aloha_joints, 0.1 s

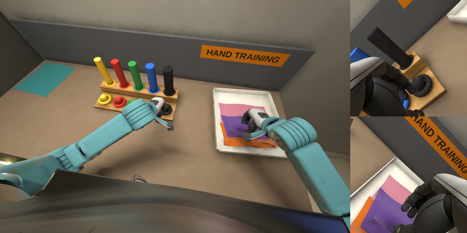R joints 7 36 -20 130 12 -79 37, 422 -239 922, 9 0 -100, 100 0 9, 24, tips 15 27 125, 21 67 125, 4 66 126. L joints 22 26 -45 126 -1 -91 51, 421 121 923, 8 0 -100, -100 0 -8, 30, tips 15 -24 125, 21 -69 125, 4 -69 125. Torso joints 370. Base. Head 9 57. Camera 117 9 1412, 53 8 -84, 15 -99 0
[0.390, 0.446, -0.790, 2.195, -0.014, -1.594, 0.885, 0.31, 0.015, -0.024, 0.125, 0.021, -0.069, 0.125, 0.004, -0.069, 0.125, 0.117, 0.632, -0.352, 2.262, 0.212, -1.375, 0.646, 0.25, 0.015, 0.027, 0.125, 0.021, 0.067, 0.125, 0.004, 0.066, 0.126, 0.370, 0.000, 0.000, 0.000, 0.149, 1.001]

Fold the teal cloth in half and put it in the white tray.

[0.391, 0.446, -0.790, 2.193, -0.013, -1.594, 0.885, 0.31, 0.015, -0.024, 0.125, 0.021, -0.069, 0.125, 0.004, -0.069, 0.125, 0.119, 0.632, -0.352, 2.261, 0.212, -1.374, 0.645, 0.25, 0.015, 0.028, 0.125, 0.021, 0.066, 0.126, 0.004, 0.066, 0.126, 0.370, 0.005, 0.061, -0.004, 0.147, 1.001]
